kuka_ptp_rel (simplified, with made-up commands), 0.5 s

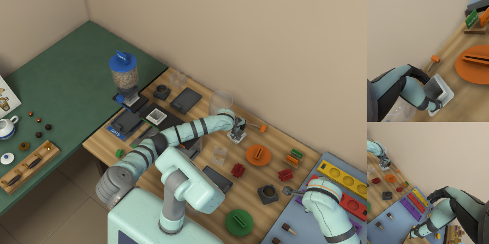R joints 104 105 -32 124 155 -126 98, 361 -293 468, -1 0 -100, 100 0 -1, 74, tips 13 -4 104, 18 83 105, 3 82 105. L joints 69 27 -40 65 55 -78 56, 699 107 64, 0 0 -100, -99 13 0, 49, tips 12 -7 104, 18 -68 106, 3 -70 105. Torso joints 166. Base. Camera -242 -281 1478, 48 35 -80, 58 -81 -1

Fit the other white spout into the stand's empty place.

R: PTP_REL {A1 0.27, A2 -0.08, A3 0.00, A4 -0.11, A5 0.28, A6 -0.36, A7 0.25}
R: GRIP(73.9)
L: PTP_REL {A1 0.89, A2 11.02, A3 6.01, A4 20.00, A5 14.90, A6 -21.67, A7 11.60}
L: GRIP(34.1)
